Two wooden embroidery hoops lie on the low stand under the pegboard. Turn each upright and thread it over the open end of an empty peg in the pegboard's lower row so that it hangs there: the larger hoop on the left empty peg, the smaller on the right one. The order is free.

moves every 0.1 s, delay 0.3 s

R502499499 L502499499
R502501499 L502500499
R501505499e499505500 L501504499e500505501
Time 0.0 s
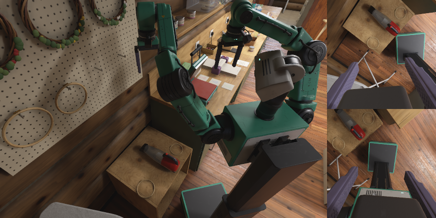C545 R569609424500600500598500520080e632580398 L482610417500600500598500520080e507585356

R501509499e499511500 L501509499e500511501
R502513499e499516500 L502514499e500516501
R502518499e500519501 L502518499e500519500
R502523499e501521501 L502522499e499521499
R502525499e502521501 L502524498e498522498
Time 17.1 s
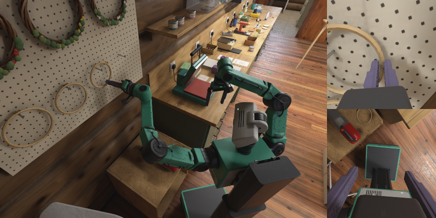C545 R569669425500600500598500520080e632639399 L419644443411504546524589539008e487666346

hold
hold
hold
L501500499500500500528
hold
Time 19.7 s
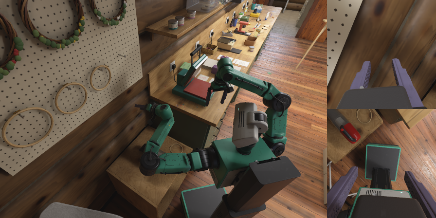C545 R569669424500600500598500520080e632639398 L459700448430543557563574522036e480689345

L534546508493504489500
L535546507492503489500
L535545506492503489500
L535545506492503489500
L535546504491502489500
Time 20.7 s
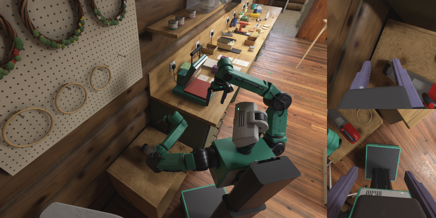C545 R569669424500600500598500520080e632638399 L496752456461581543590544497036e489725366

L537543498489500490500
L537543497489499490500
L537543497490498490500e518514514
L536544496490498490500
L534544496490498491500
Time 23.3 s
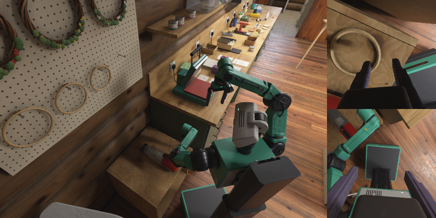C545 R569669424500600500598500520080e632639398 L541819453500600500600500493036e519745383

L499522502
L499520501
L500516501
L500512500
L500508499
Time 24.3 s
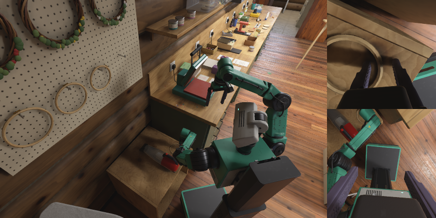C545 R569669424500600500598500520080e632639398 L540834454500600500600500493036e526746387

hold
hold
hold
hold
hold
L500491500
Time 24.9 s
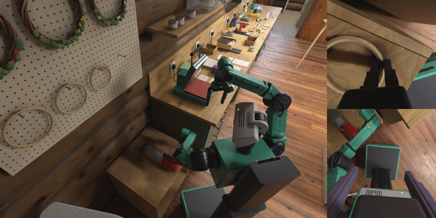C545 R569669424500600500598500520080e632639398 L540834454500600500600500493009e526746387

L499481501
L497470503501500501500
L493461507502501503500
L489454511503502506500
L485451515504501507500
L482451516504502508500
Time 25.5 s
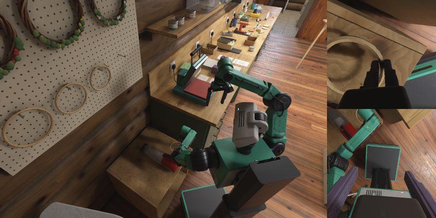C545 R569669424500600500598500520080e632639398 L538822456498600502600502492009e520745385

L480451518504502508500
L478451518505502508500
L477452518506502509500
L476453517506502509500
L476452517506502509500
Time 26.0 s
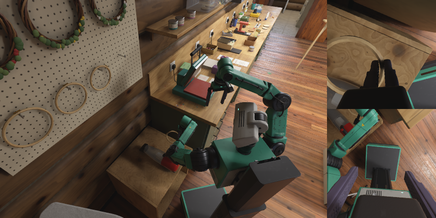C545 R569669424500600500598500520080e632639398 L528795465484598511598517489009e514739388

L475452516506501510500
L474452514506501510500
L474452513506501510500
L474451511507501510500e489481506
L475450509507501511500
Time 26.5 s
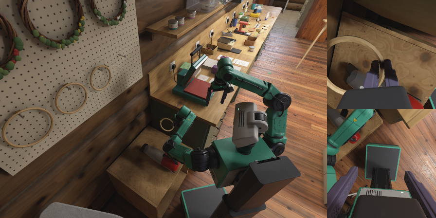C545 R569669424500600500598500520080e632639398 L514770474468592523593535489009e509731392

L475450508507501511500
L475450506507501511500
L475449505508500512500
L475449503508500512500
L475449501507500512500
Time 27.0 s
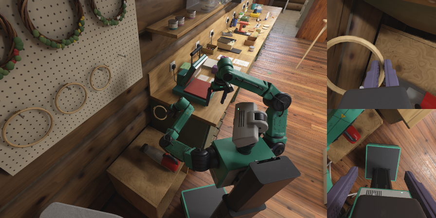C545 R569669424500600500598500520080e632639398 L500743479452580535584554493009e504722395

L476448499507500512500
L477447497508500512500
L477447496508499512500e489482496
L478448495507499512500
L479447493507499513500
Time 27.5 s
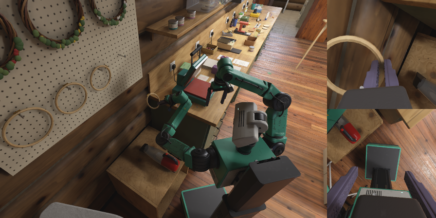C545 R569669424500600500598500520080e632639398 L486715480436562545570571502009e499713394

L479447492508500513500
L479447492507500513500
L480447491507499512500
L480446490507499512500
L481447490507499512500
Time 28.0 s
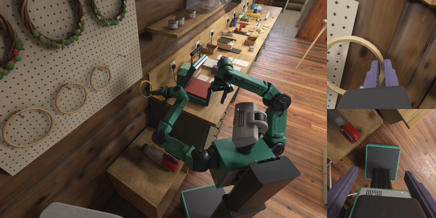C545 R569669424500600500598500520080e632639398 L473686477424539551552584513009e494705391

L481447491507499512500e495484495
L480447491507499512500e495484495
L481449492506499511500e497486497
L482453495505499510500e500487500
L485459498505500509500e502488502
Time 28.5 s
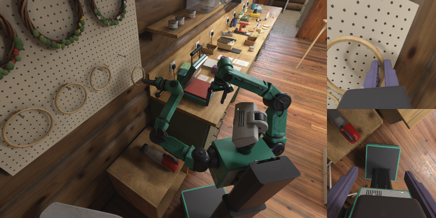C545 R569669424500600500598500520080e632639398 L462657472417515553533591525009e491696389

L488467499504500507500e501490500
L491476500502500504500
L494484500
L498491500
hold
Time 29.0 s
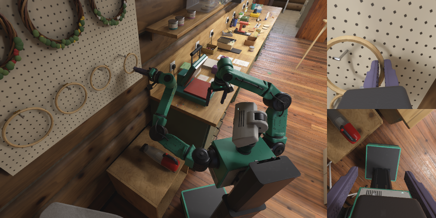C545 R569669424500600500598500520080e632639398 L453638471415501553520593531009e492689390

hold
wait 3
L502499498
L503499498
hold
hold
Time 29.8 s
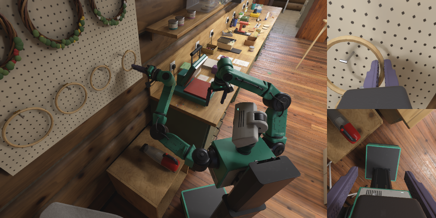C545 R569669424500600500598500520080e632639398 L452636472415500553520593532009e492688390

hold
L493499505
L484500511
L480502513
L480504512
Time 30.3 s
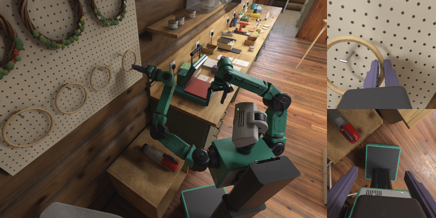C545 R569669424500600500598500520080e632639398 L451636472415501553520593532009e493688390

L486508509
L492512504
L497511501
L500508500
hold
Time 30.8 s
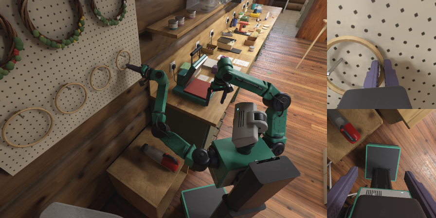C545 R569669424500600500598500520080e632639398 L442640478415500553520593532009e494689392

L502500498
hold
hold
L501499499500500500535
hold
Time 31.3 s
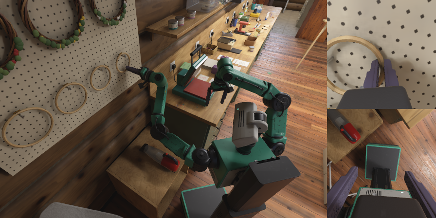C545 R569669424500600500598500520080e632639398 L441643479415500553520593532009e493690391

hold
hold
L503498498
L510498493
L519499488
L526499483
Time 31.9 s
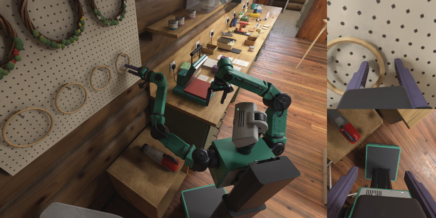C545 R569669424500600500598500520080e632639398 L441643479415500553520593532044e493690391

L530499481
L529499482
L525498485
L520499488
L515499491
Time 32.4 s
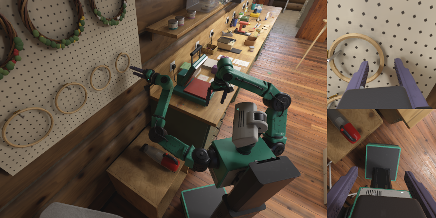C545 R569669424500600500598500520080e632639398 L453643471415500553520593532044e490693387

L508499495
hold
L502499499
hold
hold
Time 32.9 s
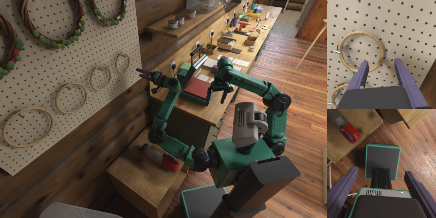C545 R569669424500600500598500520080e632639398 L460643467415500553520593532044e490694387

hold
hold
hold
hold
hold
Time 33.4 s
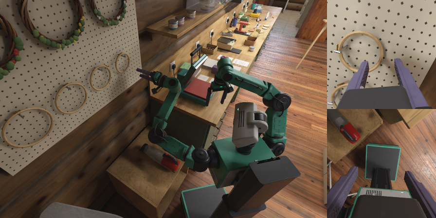C545 R569669424500600500598500520080e632639398 L460643467415500553520593532044e490694387

hold
hold
hold
hold
hold
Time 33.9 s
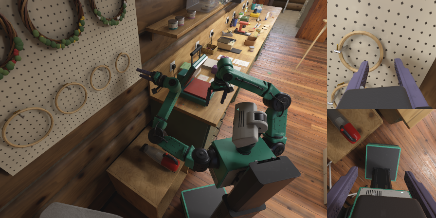C545 R569669424500600500598500520080e632639398 L460643467415500553520593532044e490694387

done
